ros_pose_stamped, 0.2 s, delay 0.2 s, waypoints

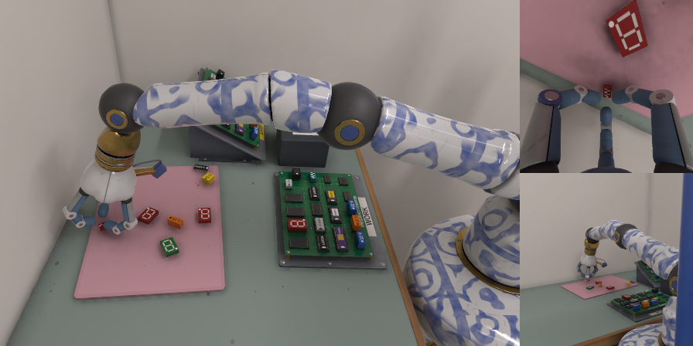R 786 -56 25, 31 3 -95, -9 100 0, 19, tips 0 -17 132, 15 9 133, -15 8 132. Base. Camera 534 484 594, -5 -78 -63, -100 1 6
pose: {position: {x: 0.7856, y: -0.0565, z: 0.0249}, orientation: {x: -0.044, y: 0.987, z: 0.006, w: 0.157}}
gripper: {position: 0.0190}
thumb: {thumb_x: 0.0000, thumb_y: -0.0175, thumb_z: 0.1322}
index: {index_x: 0.0151, index_y: 0.0086, index_z: 0.1328}
middle: {middle_x: -0.0154, middle_y: 0.0085, middle_z: 0.1323}
base: {forward: 0.0000, left: 0.0000, turn_left: 0.000}

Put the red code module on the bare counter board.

pose: {position: {x: 0.7860, y: -0.0563, z: 0.0143}, orientation: {x: -0.044, y: 0.987, z: 0.006, w: 0.157}}
gripper: {position: 0.0191}
thumb: {thumb_x: 0.0000, thumb_y: -0.0176, thumb_z: 0.1322}
index: {index_x: 0.0153, index_y: 0.0086, index_z: 0.1327}
middle: {middle_x: -0.0155, middle_y: 0.0084, middle_z: 0.1323}
base: {forward: 0.0000, left: -0.0002, turn_left: 0.000}
